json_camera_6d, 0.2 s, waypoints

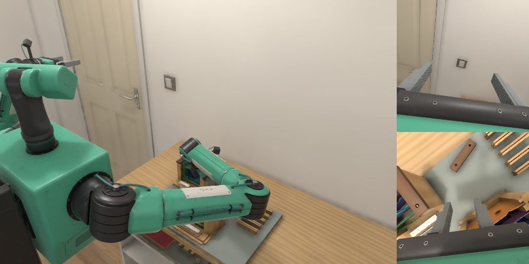R 48 216 1335, 37 71 59, 40 45 -80, 40. L -541 -298 1282, 58 -35 73, 81 24 -53, 110. Base. Camera 1009, -1 -86 -50
{"right": {"position": [0.048, 0.216, 1.335], "rotation": [0.835, -0.537, 0.119, 0.403, 0.450, -0.797], "gripper": 0.040}, "left": {"position": [-0.541, -0.298, 1.282], "rotation": [-0.016, -0.905, -0.424, 0.811, 0.237, -0.535], "gripper": 0.110}, "base": [0.000, 0.000, 0.000]}

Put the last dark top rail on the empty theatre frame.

{"right": {"position": [0.093, 0.222, 1.357], "rotation": [0.878, -0.465, -0.116, 0.148, 0.493, -0.858], "gripper": 0.040}, "left": {"position": [-0.541, -0.298, 1.282], "rotation": [-0.016, -0.905, -0.426, 0.811, 0.237, -0.535], "gripper": 0.110}, "base": [0.000, 0.000, 0.000]}
